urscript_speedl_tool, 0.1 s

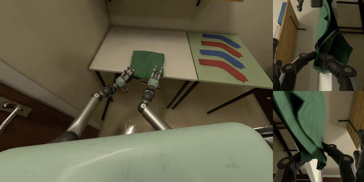R 164 583 507, 39 6 92, 1 -100 6, 0, tips 0 -11 145, 23 78 145, 0 7 148, -23 78 145. L -31 578 492, 77 -2 64, 0 100 3, 0, tips 0 8 146, 23 -80 144, 0 -10 148, -23 -81 144. Base. Head -6 59. Camera 1363, 0 86 52, 100 0 0

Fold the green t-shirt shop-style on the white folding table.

speedl(in_tool([-0.010, -0.003, -0.015, -0.03, 0.00, 0.02]), a=5) # right
rq_move(255) # right
set_thumb([0.000, 0.000, 0.000]) # right
set_index([0.000, 0.000, 0.000]) # right
set_middle([0.000, 0.000, 0.000]) # right
set_ring([0.000, 0.000, 0.000]) # right
speedl(in_tool([0.000, -0.005, -0.013, 0.00, 0.00, 0.00]), a=5) # left
rq_move(255) # left
set_thumb([0.000, 0.000, 0.000]) # left
set_index([0.000, 0.000, 0.000]) # left
set_middle([0.000, 0.000, 0.000]) # left
set_ring([0.000, 0.000, 0.000]) # left
set_base([0.000, 0.000, 0.00])
set_head([0.00, 0.00])
